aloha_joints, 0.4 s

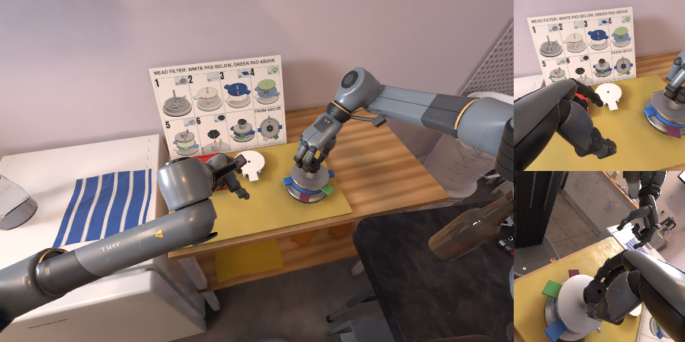R joints 71 59 -89 62 -42 78 68, 565 -206 124, 0 1 -100, -44 90 1, 39, tips 17 20 123, 26 76 124, 6 75 124, -13 40 64. L joints 29 45 -56 131 14 -77 105, 489 4 154, 7 -50 -86, -96 -26 8, 42, tips 17 -6 124, 27 -86 125, 6 -44 75, -13 -40 66. Torso joints 726. Base. Head -5 50. Camera 128 -8 627, 64 -6 -77, -9 -100 0
[0.514, 0.784, -0.984, 2.295, 0.247, -1.336, 1.833, 0.44, 0.017, -0.006, 0.124, 0.027, -0.086, 0.125, 0.006, -0.044, 0.075, -0.013, -0.040, 0.066, 1.236, 1.021, -1.552, 1.083, -0.738, 1.366, 1.185, 0.41, 0.017, 0.020, 0.123, 0.026, 0.076, 0.124, 0.006, 0.075, 0.124, -0.013, 0.040, 0.064, 0.726, 0.000, 0.000, 0.000, -0.088, 0.873]

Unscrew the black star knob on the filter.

[0.514, 0.783, -0.984, 2.296, 0.247, -1.336, 1.833, 0.44, 0.017, -0.006, 0.124, 0.027, -0.086, 0.124, 0.006, -0.044, 0.075, -0.013, -0.040, 0.066, 1.369, 0.725, -1.671, 0.758, -0.982, 1.817, 0.444, 0.25, 0.020, 0.050, 0.114, 0.025, 0.058, 0.120, 0.006, 0.059, 0.120, -0.013, 0.040, 0.059, 0.726, 0.000, 0.000, 0.000, -0.087, 0.871]
